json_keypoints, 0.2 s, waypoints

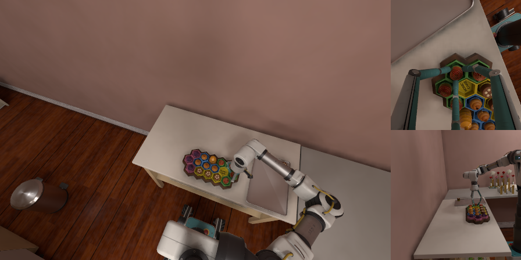R 430 -88 48, 0 0 -100, -49 87 0, 32, tips 0 -22 199, 21 11 200, -19 11 200. Base. Camera 61 17 1088, 48 18 -86, 35 -94 0
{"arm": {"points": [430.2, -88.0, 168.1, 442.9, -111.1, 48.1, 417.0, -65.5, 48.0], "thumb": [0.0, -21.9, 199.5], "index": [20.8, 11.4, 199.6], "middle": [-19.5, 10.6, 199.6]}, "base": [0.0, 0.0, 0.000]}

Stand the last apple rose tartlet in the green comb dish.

{"arm": {"points": [430.6, -88.2, 168.2, 443.9, -112.3, 48.3, 416.9, -64.8, 48.2], "thumb": [0.0, -22.8, 199.5], "index": [22.3, 12.5, 199.5], "middle": [-20.0, 10.6, 200.0]}, "base": [-0.1, 0.2, 0.000]}
